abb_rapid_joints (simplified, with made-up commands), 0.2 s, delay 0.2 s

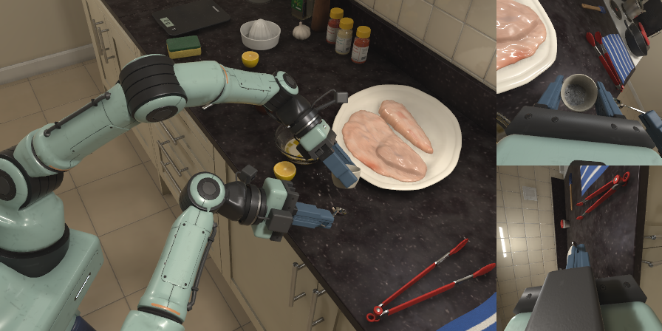R joints -2 90 83 89 22 -77 -38, 533 232 1038, 88 32 -35, -21 -41 -89, 1. L joints -8 45 -66 84 97 65 103, 564 397 994, 76 -31 -57, -1 -88 47, 59. Torso joints 340. Camera 551 -339 1722, -19 68 -70, 96 26 0
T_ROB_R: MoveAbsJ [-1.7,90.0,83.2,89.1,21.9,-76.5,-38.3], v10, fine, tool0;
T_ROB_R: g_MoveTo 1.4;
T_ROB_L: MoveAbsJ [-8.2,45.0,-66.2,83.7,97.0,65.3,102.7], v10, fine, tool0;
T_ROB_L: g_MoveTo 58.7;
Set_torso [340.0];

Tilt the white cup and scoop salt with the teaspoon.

T_ROB_R: MoveAbsJ [-1.7,90.0,83.2,89.0,21.9,-76.4,-38.3], v10, fine, tool0;
T_ROB_R: g_MoveTo 0.1;
T_ROB_L: MoveAbsJ [-16.1,49.4,-71.8,88.1,97.0,54.1,88.4], v200, fine, tool0;
T_ROB_L: g_MoveTo 47.8;
